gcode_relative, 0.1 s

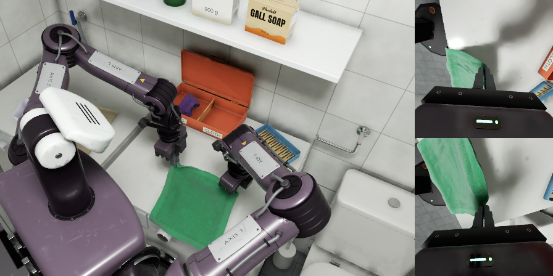R 500 -7 142, 7 13 -99, 99 14 9, 2. L 430 187 143, 7 -8 -99, 94 34 4, 3. Base. Camera -32 -420 1118, 47 47 -75, 75 -66 5

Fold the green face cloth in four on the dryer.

T1 G91 G1 X19.3 Y6.2 Z-7.4 A1.0 B-2.8 C-0.1 S0.0
T2 G91 G1 X18.7 Y6.6 Z-6.9 A0.6 B-2.8 C0.2 S0.2
